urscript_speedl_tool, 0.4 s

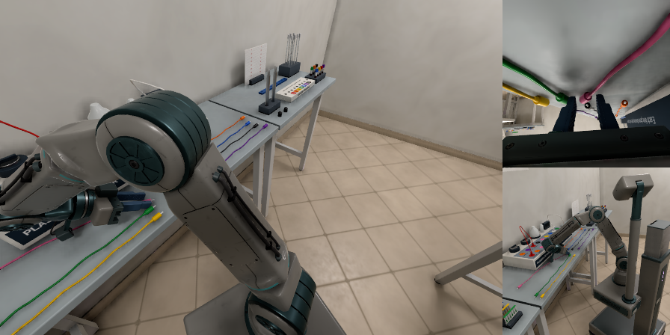R -300 433 326, 54 64 54, -71 0 71, 30. Base. Camera 452, 0 69 73, 100 0 0

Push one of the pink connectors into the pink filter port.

speedl(in_tool([0.006, 0.000, 0.006, 0.00, 0.00, 0.00]), a=5)
rq_move(186)
set_base([0.000, 0.000, 0.000])
